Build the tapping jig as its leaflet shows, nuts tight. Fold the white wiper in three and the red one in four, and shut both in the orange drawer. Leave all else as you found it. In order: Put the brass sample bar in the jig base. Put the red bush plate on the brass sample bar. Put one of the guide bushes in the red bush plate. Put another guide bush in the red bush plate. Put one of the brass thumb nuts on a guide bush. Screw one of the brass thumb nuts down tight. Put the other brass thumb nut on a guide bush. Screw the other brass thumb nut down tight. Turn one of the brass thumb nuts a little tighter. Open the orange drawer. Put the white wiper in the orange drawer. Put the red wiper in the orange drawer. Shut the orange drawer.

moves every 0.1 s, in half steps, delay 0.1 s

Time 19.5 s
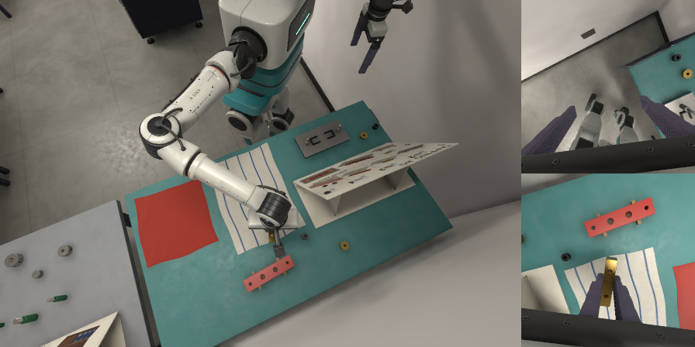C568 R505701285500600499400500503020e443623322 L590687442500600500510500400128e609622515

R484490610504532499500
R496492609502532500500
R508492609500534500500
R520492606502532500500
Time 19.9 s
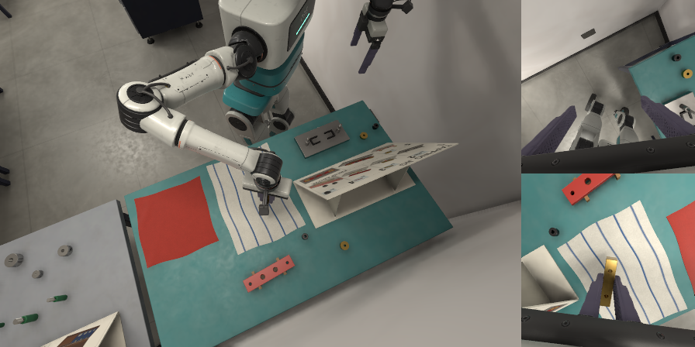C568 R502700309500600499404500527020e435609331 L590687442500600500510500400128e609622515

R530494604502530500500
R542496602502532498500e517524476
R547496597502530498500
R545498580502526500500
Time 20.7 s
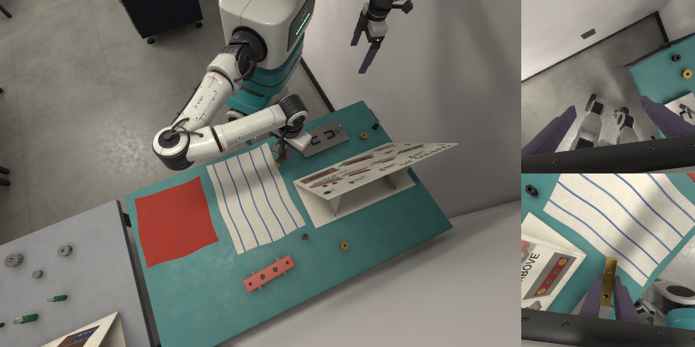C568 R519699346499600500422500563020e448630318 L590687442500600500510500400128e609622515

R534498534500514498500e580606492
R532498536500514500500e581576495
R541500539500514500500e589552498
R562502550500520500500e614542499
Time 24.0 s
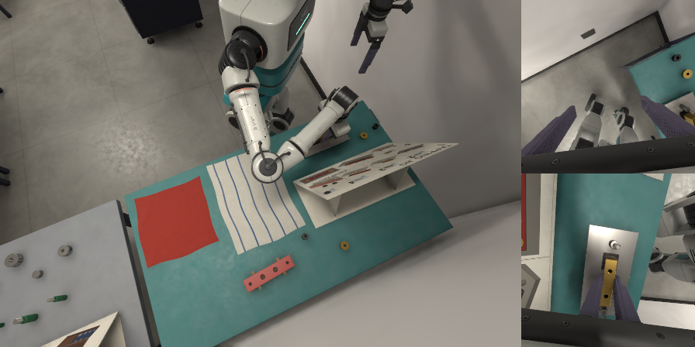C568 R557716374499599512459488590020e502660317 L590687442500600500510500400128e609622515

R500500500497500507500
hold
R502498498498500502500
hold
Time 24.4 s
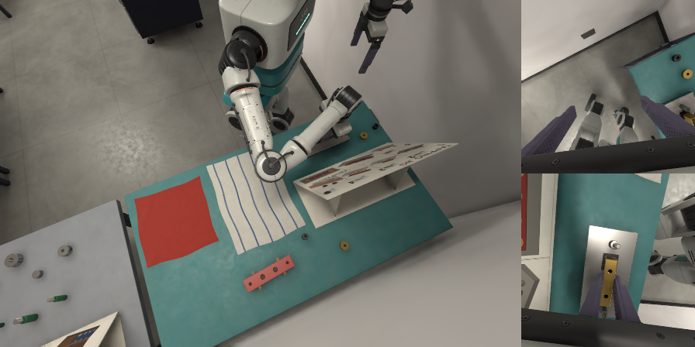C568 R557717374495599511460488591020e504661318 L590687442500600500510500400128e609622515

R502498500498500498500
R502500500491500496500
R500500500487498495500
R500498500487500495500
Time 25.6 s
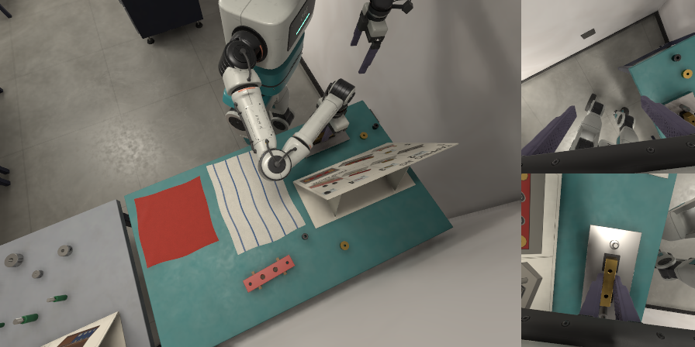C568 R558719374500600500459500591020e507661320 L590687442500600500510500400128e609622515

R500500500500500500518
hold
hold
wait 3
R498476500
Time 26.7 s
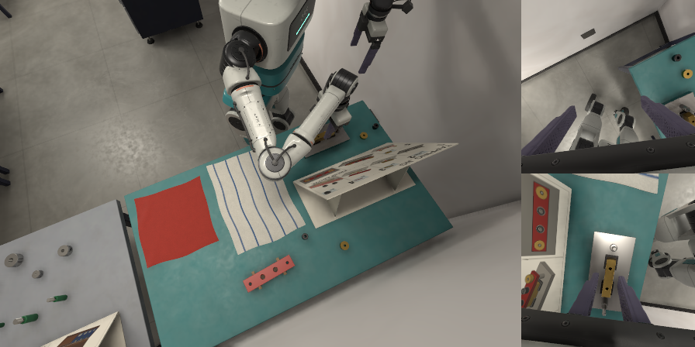C568 R555706372501600500459501591038e507655318 L590688443500600500510500400128e609622515

R424486438
R421502435500500502508
R421506435500498502500
R421504433500498500503
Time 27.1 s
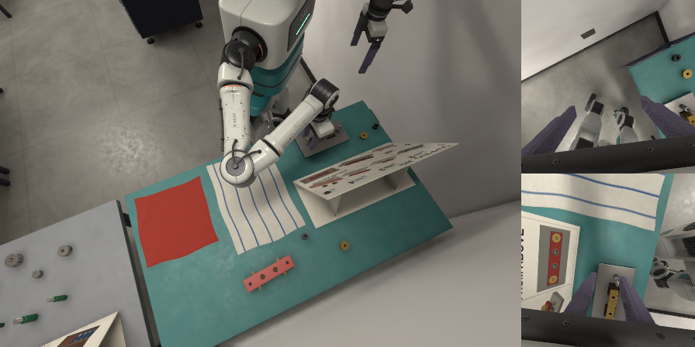C568 R538703358500600500458500591046e484648312 L590687442500600500510500400128e609622515

R421504433
R423504432
R428506427498498502500
R435506422498498502505
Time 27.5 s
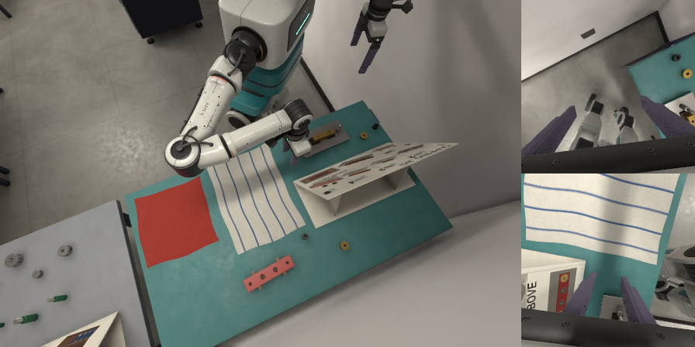C568 R520704343501600500457500590049e453638316 L590687442500600500510500400128e609622515

R442504416
R451504410500498500503e442468543
R462504404e463484528
R471504400e484494513
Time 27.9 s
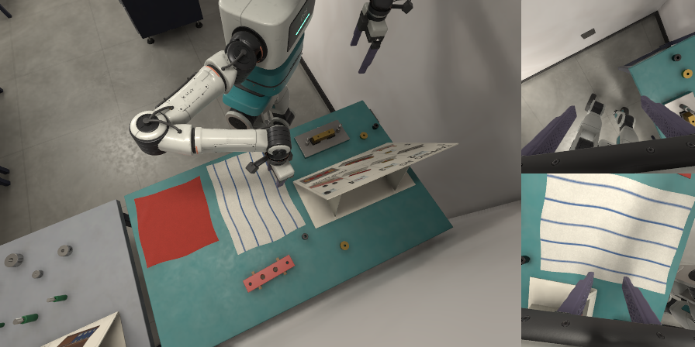C568 R508705324500600501456500590057e435627326 L590687443500600500510500400128e609622515

R481506400498498500500
R489506398498498502504
R497504396
R501504398498498500503
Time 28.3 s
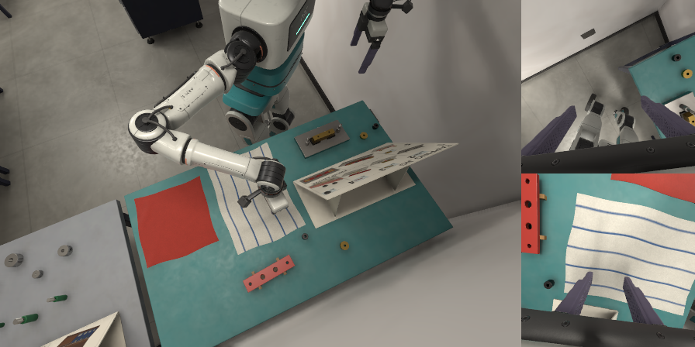C568 R504706301500600501455499589061e434627327 L590687443500600500510500400128e609622515

R503504397
R503504397
R503504397498498500500
R505504397498498500504
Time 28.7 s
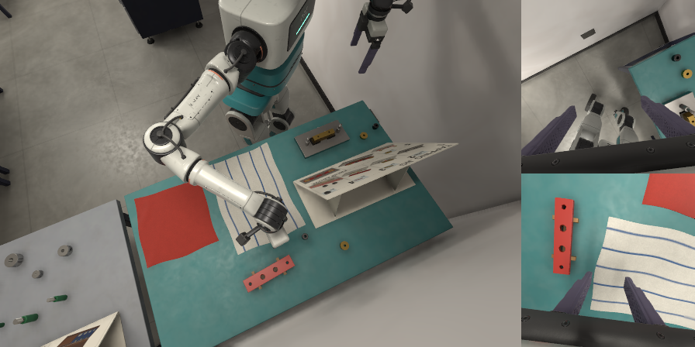C568 R504707278500600501454499589064e441631321 L590687442500600500510500400128e609622515

R505504397
R505504397496498501500
R504504401
R504504422
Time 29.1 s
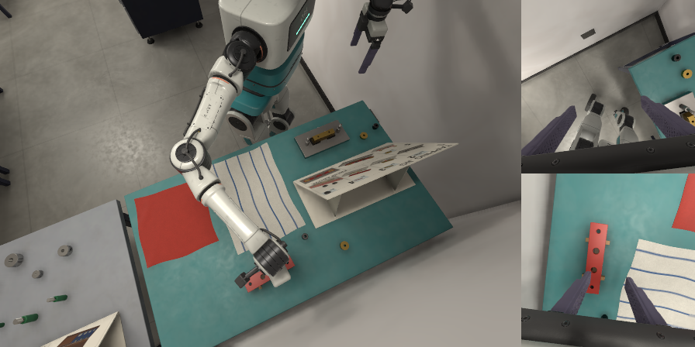C568 R504707256500600501453499588068e455639315 L590687442500600500510500400128e609622515

R504502460
R504500489498500500503
hold
hold
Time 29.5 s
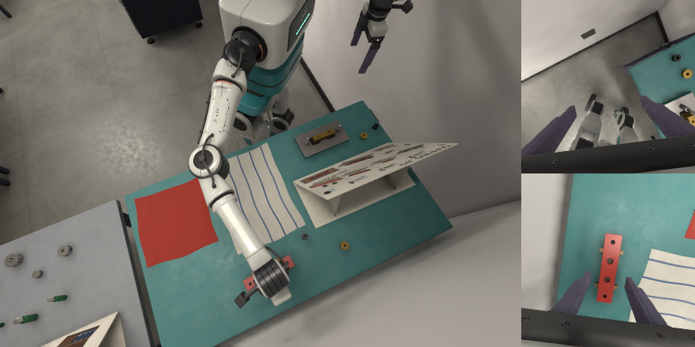C568 R504708248501600501453499588068e466642312 L590687443500600500510500400128e609622515

hold
hold
hold
hold
R498528500
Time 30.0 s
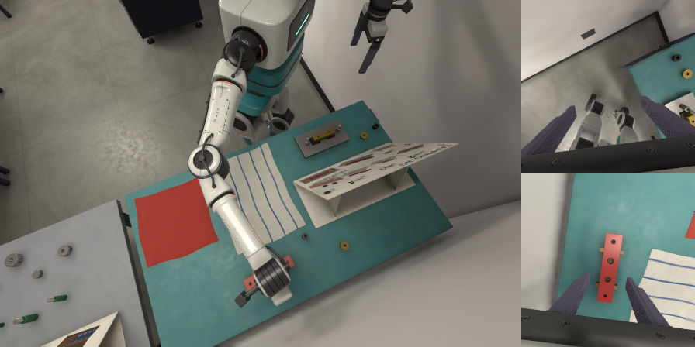C568 R504708248500600500453500588071e466642312 L590687442500600500510500400128e609622515

R498554500
R498560500
R498554498
R498542500500498500500
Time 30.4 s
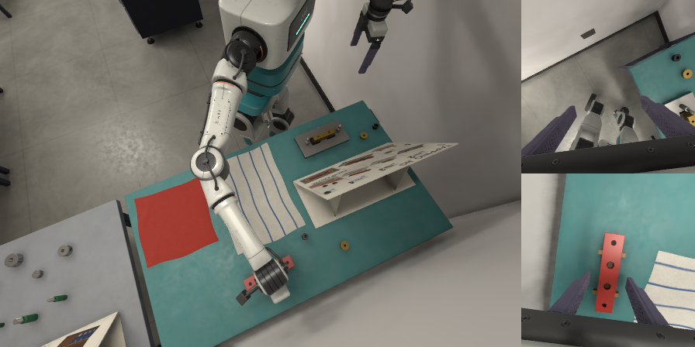C568 R504719248500600500453500588071e466645312 L590687442500600500510500400128e609622515

R500530500
R500516500
hold
hold
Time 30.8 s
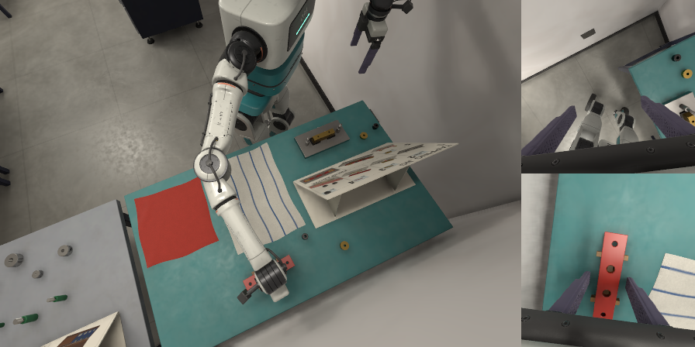C568 R504724248500600501452500588071e467647312 L590687442500600500510500400128e609622515

R500498500498500500460
R500500500500500500460
R500500500500500500460
hold
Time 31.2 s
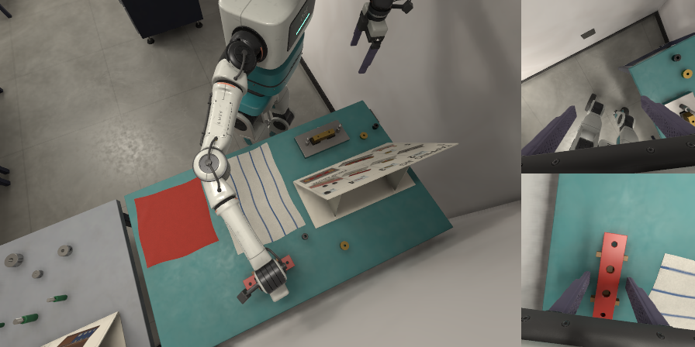C568 R504724248500600500452500588063e467647313 L590687443500600500510500400128e609622515

R500500500500500500460
R500500500500500500490
R500500500500500500490
R500500500500500500490
hold
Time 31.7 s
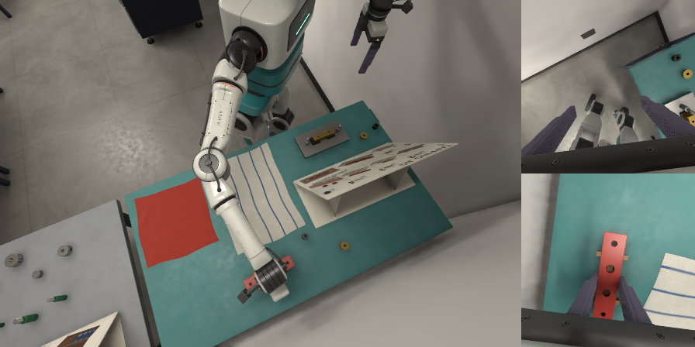C568 R504724248500600500452500588040e467647313 L590687442500600500510500400128e609622515

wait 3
R497460513
R496422529
R491424557500502500500
R489450582
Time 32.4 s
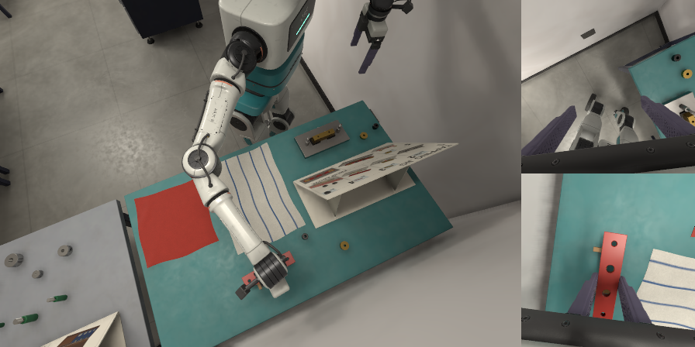C568 R503714252500600499452501588040e461643313 L590687442500600500510500400128e609622515

R485468595
R484476601504502499500
R487480603e436460536
R489480602e444470536
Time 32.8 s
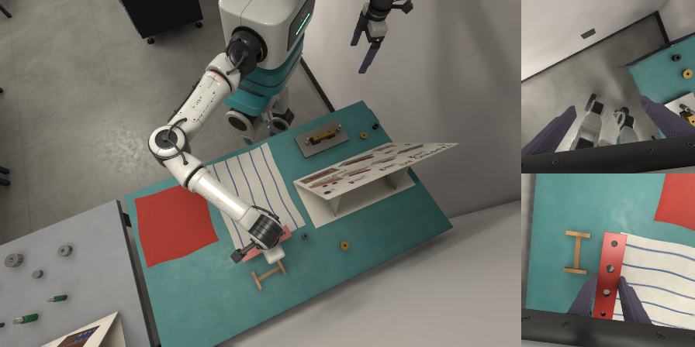C568 R500707273500600499454501589040e444632320 L590687442500600500510500400128e609622515

R493480602502502500500e452474535
R496482601
R505484601
R513486601502502500500
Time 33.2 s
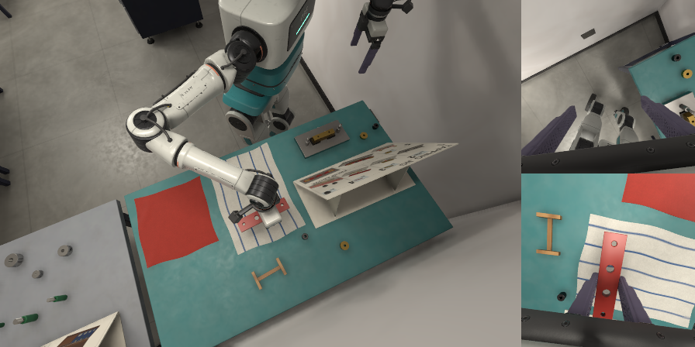C568 R499703296500600499454501589040e433626328 L590687442500600500510500400128e609622515

R521488600
R529490598
R538492596
R548494592502502500500
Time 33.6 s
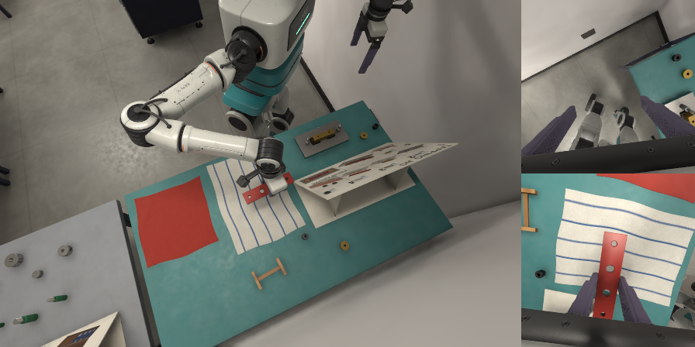C568 R505700318500600499455501589040e430623330 L590687442500600500510500400128e609622515

R555496587
R558500584
R564502581502502500500
R565502578
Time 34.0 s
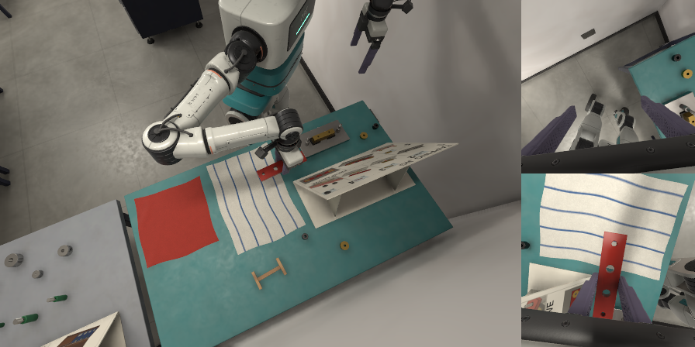C568 R517700337500600499456501590040e441630321 L590687442500600500510500400128e609622515

R569502576e620564459
R570502573e629558471
R574504570e636552486
R576506570502502500500e635546500
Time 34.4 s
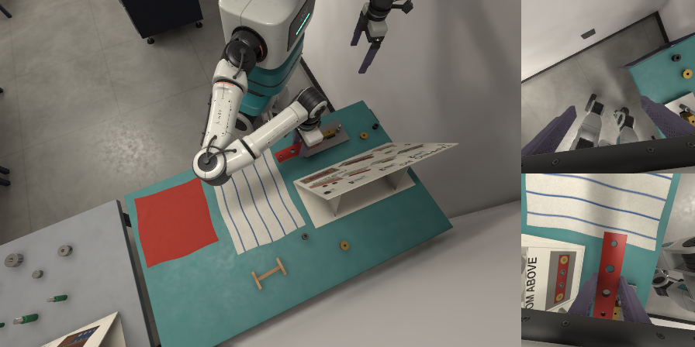C568 R532701353500600500457500590040e468644312 L590687442500600500510500400128e609622515

R577506568e629534512
R577506568e621512520
R577506568e611490524
R572504563502502498500e598486531
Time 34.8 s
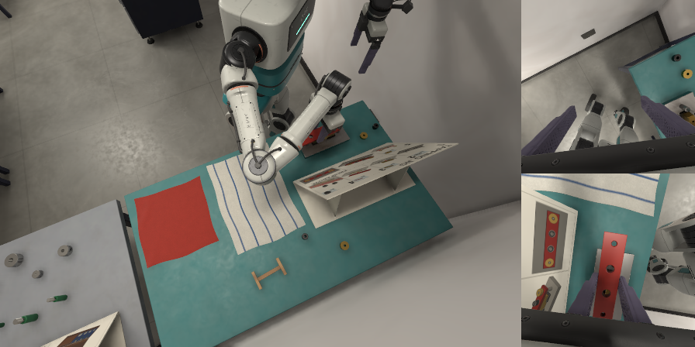C568 R550702368499600500458500591040e497652314 L590687442500600500510500400128e609622515

R545502538e553490518
hold
hold
hold
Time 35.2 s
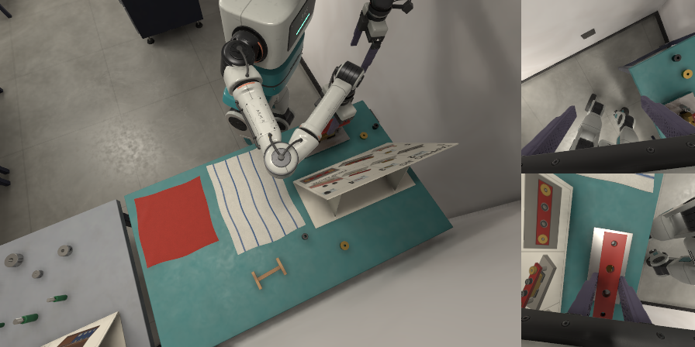C568 R558703375500600500459500591040e511649318 L590687442500600500510500400128e609622515

R502510500498500500500
R502518498
R500518498
R500512498
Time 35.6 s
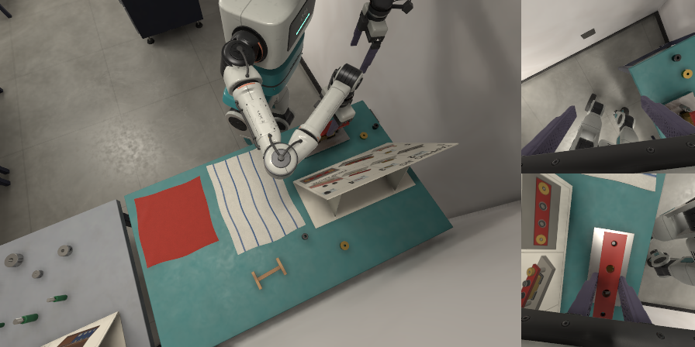C568 R558706375500600500459500591040e511650318 L590687443500600500510500400128e609622515

R500506500
hold
hold
R500502500
R500506500
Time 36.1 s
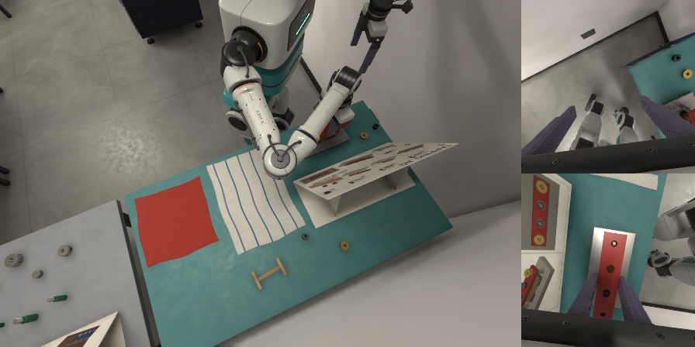C568 R558707375500600500459500591040e510651318 L590687442500600500510500400128e609622515

R500508500
R500508500
R500510500
R498514500
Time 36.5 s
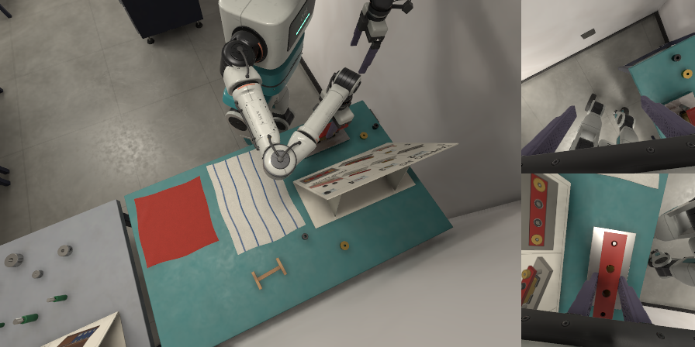C568 R558709375500600500459500591040e510652318 L590687442500600500510500400128e609622515

R498516500
R500516500
R500518500502502500500
R500516500
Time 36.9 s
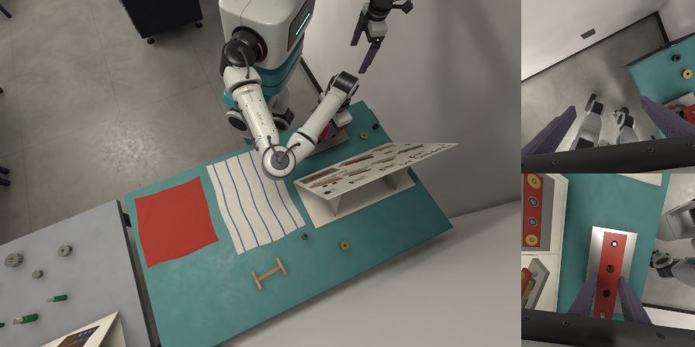C568 R558712375500600500459500591040e509654318 L590687442500600500510500400128e609622515

R500508500500500500500
R500502500
hold
hold
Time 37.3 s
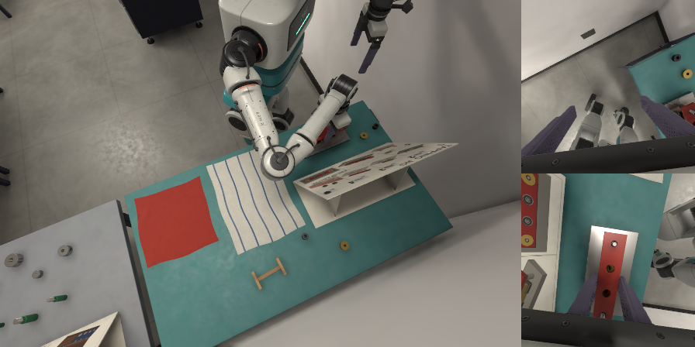C568 R558714375500600500459500591040e509655318 L590687443500600500510500400128e609622515

R500502500500500500518
hold
hold
R500502500
hold
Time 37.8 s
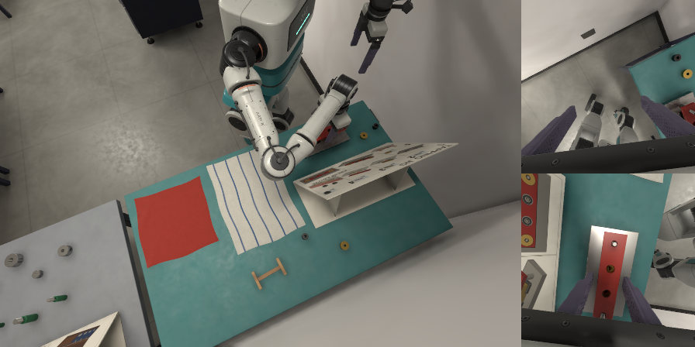C568 R558715375500600500459500591058e509655318 L590687442500600500510500400128e609622515

hold
R495478495 L508506482500500500486
R487438488 L524518448
R470428474500492500500 L533528424500500500473
R447450454500478500500 L536530417
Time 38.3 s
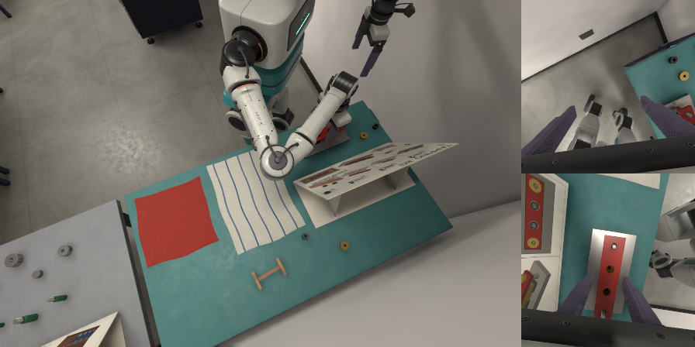C568 R556708374500600500459500591058e508652317 L592689437500600500510500400123e611623510

R430476439500470500500 L536528417500498498486
R423492434500468500500 L536528419
R421500433500470502500 L536530419498500498486
R421502433500472502500 L536530419
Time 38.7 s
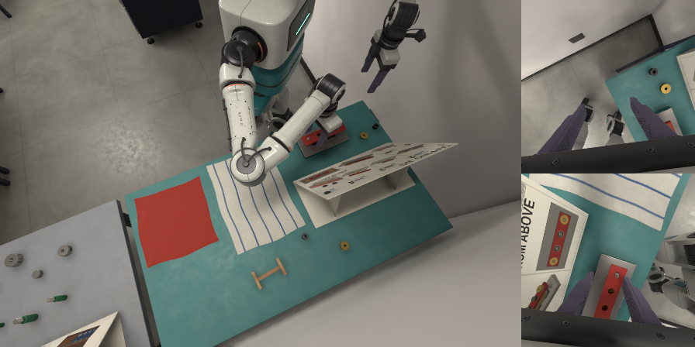C568 R542701361501600500442501581058e487646311 L600696419500600501510501401088e613626493

R423500432500470500497 L538528418498500498486
R421500433500470502497 L538528417
R421500433498470502500 L536530417500498498487
R422500430498470500500 L536530417
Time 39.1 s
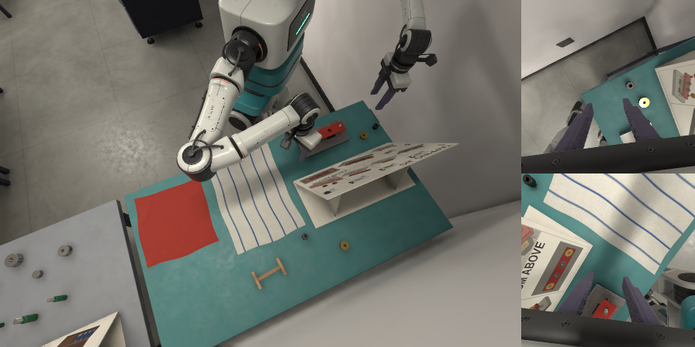C568 R525701346501600501425500566054e456638315 L608702401499600500510500401059e610631476

R424500428500470500500e395458563 L528522437498500498500
R429500425500470502500e414472559 L514510470e490498473
R440500419498468502500e439476550 Le501492496
R451502410498464500500e464484534
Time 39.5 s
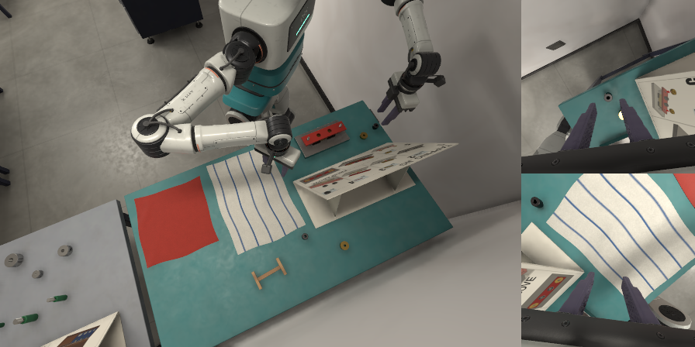C568 R508702330500600501412500547055e432629328 L613707388499600501511501401046e606633462

R464504403500464500500
R481504398498466500500
R497506398498466502497
R513506397498466502500
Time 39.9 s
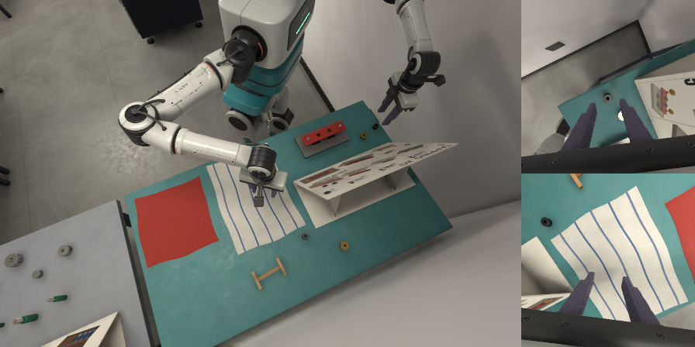C568 R499702309501600501403501523055e428627332 L613707388500600500511500401046e606633463

R526506401498468500500
R537506404498468498500
R552508416496466501500
R563508432496464501500
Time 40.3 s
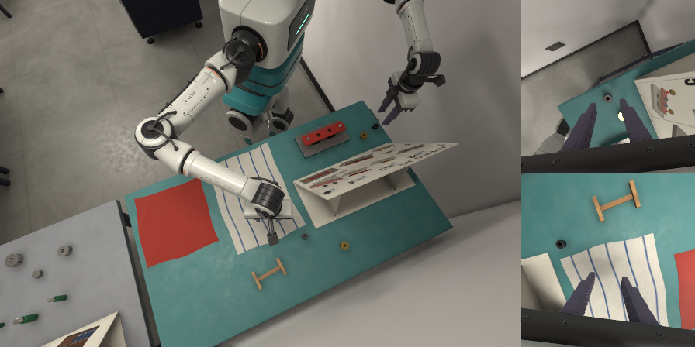C568 R504703287501600501400501498052e438631323 L613707388500600500511500401046e606633463

R575508450498464500496
R588508471498464500500
R598510492498464498500
R604508511498466498500
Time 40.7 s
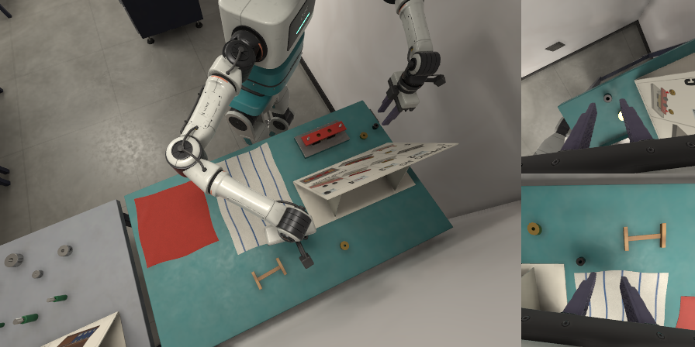C568 R519705276500600501404500471048e456638315 L613707388500600500511500401046e606633463

R581506518498476500500
R537502511498488500500
R507500503
R500500500
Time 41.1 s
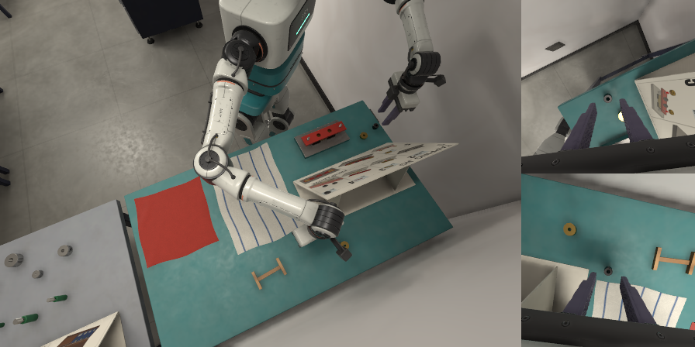C568 R535707278499600501411500454048e469642312 L614707388500600500511500401046e606633463

hold
R500514500 L500514500
R500538502 L498536500
R498550500 L498548500
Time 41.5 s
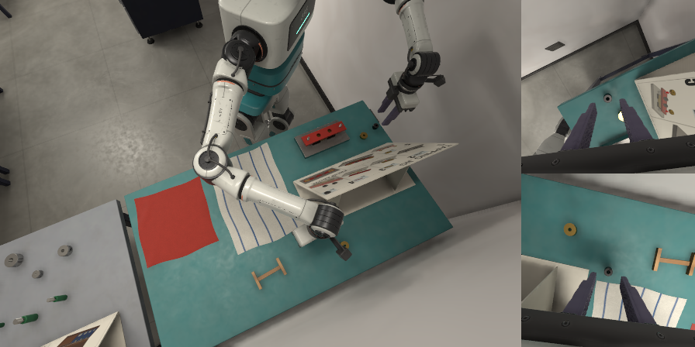C568 R535708278500600500411500454048e468642312 L613708388500600500511500401046e606633463

R500544500 L500546500
R500536500 L498536500
R500530500 L500528500
R500526500 L500526500
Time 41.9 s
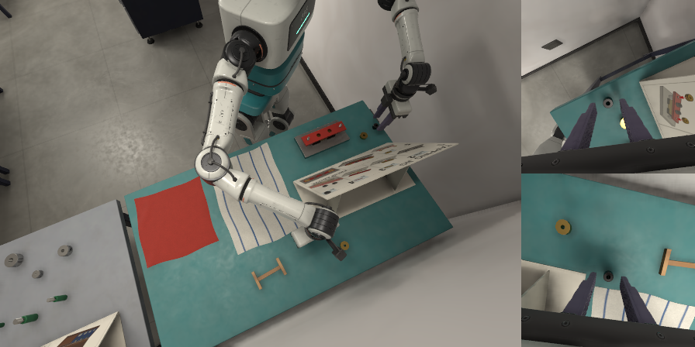C568 R535718278500600500411500454048e469644312 L613717388500600500511500401046e606638462

R500524500 L500526500
R498518500 L500518500
R500508500 L500508500
hold
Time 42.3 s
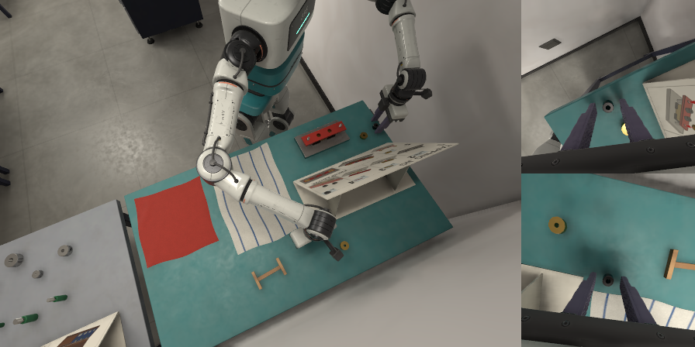C568 R535723278500600500411500454048e469646312 L613723388500600500511500401046e605641462

hold
R500500500500500500460 L500500500500500500460
R500500500500500500460 L500500500500500500460
R500500500500500500460 L500500500500500500460
hold
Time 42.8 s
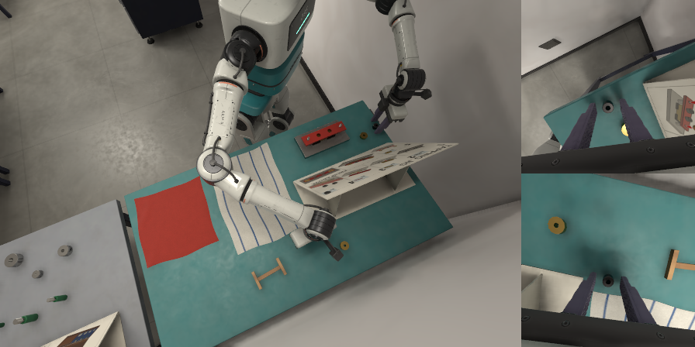C568 R535723278500600500411500454048e469646312 L613723388500600500511500401039e605641462

L500500500500500500472
R500500500500500500471
hold
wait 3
R489460498 L500454500
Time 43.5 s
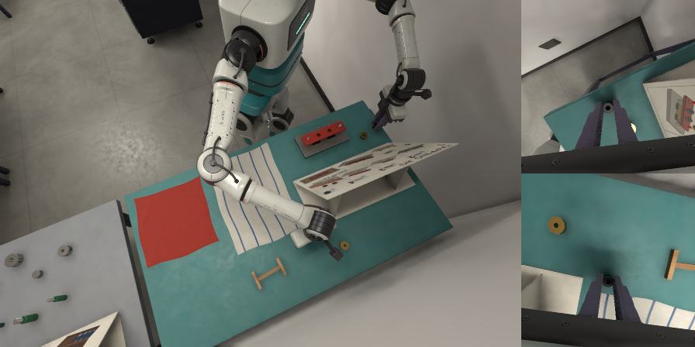C568 R535723278500600500411500454021e469646312 L613723388500600500511500401021e605641462

R476422493500504500500 L498408500
R459426488500516500500 L485394497500498500500
R448450484500528500500 L466408493500496500500
R435468481500534500500 L436442485502490500500
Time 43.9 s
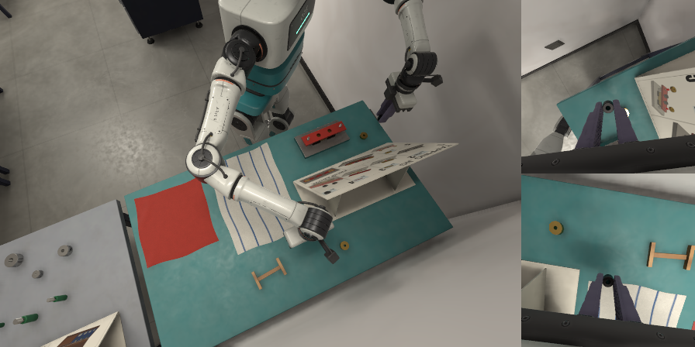C568 R527709275500600500407500464021e462641313 L610702387500600499513499401021e606630463

R426474487502534500500 L410476478502482502500
R426478507502534500500 L399496476500480502500
R433482530500534500500 L397502475500480500500
R445486540500532502500e440478527 L397504477500482500500
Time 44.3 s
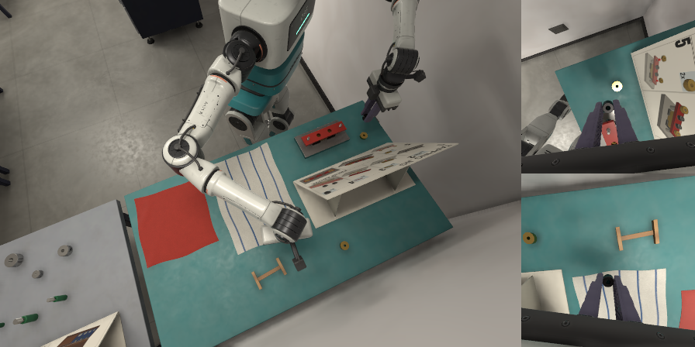C568 R513704276501600500401501487021e451636316 L591700383500600500525500403021e603628458

R456490544502532502500e450486525 L397506477500482500500
R464490551502534500500 L397506475498482502500
R465490558500534500500 L403504477498482502500
R465492569502534502500 L440502488
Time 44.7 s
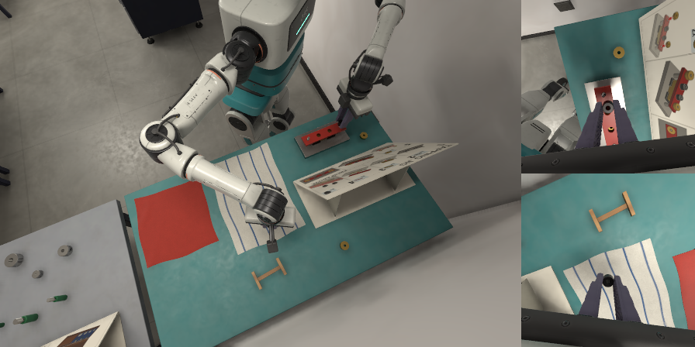C568 R503702286500600499401500513021e439632323 L568701378500600500538500408021e597628448

R466492574502534500500 L481500496
R467492576502534500500
R470492574502530500500
R481496545502518500500
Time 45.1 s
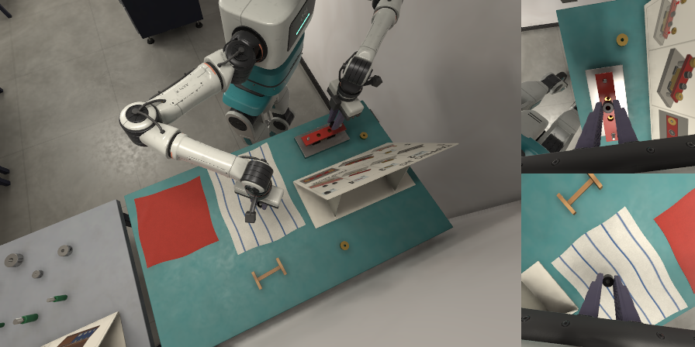C568 R496700303500600499408501538021e428626332 L563701377500600500541500409021e594628445

R495498513
hold
hold
L502510502
